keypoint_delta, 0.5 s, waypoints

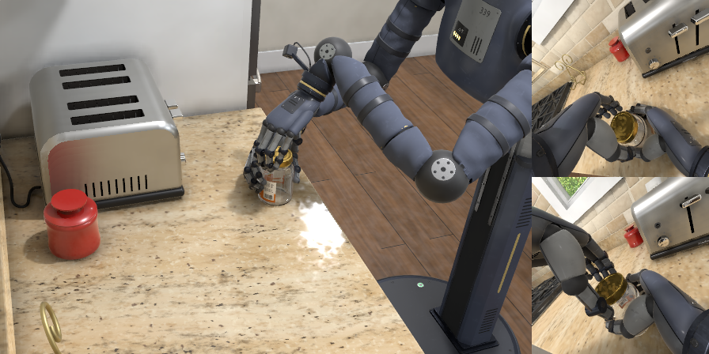R 75 829 1146, 24 37 -90, -96 -1 -26, 56, tips 16 10 124, 22 80 125, 5 82 125, -12 85 122, -27 82 109. L 73 775 1159, 0 100 0, 77 0 64, 71, tips 15 -3 124, 21 -90 126, 4 -90 125, -13 -90 122, -28 -92 108. Camera 882, 4 58 81, 100 -6 0

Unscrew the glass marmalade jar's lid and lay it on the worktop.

R500503500486499497515500505t501546487i499475495m500484496r500494500l501497500 L501500501515499465488500540t500499500i500500500m500500500r500499500l500500500
